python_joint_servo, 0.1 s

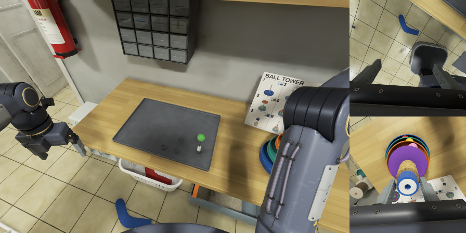R joints -8 37 -82 57 28 95 162, 430 -527 292, 0 0 -100, 63 78 0, 51. L joints 7 -6 -4 105 -20 77 -3, 327 353 250, 0 0 -100, 9 -100 0, 110. Torso joints 495. Base. Head 0 45. Camera 54 -1 691, 71 0 -71, 0 -100 0
right.servo_j([-0.147, 0.640, -1.424, 0.993, 0.488, 1.656, 2.829])
right.gripper.move(0.051)
left.servo_j([0.130, -0.106, -0.078, 1.839, -0.357, 1.350, -0.044])
left.gripper.move(0.110)
torso.move(0.495)
base.move(0.000, 0.000, 0.000)
head.move(-0.004, 0.784)

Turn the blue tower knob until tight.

right.servo_j([-0.146, 0.638, -1.420, 0.994, 0.483, 1.655, 2.812])
right.gripper.move(0.052)
head.move(-0.002, 0.784)
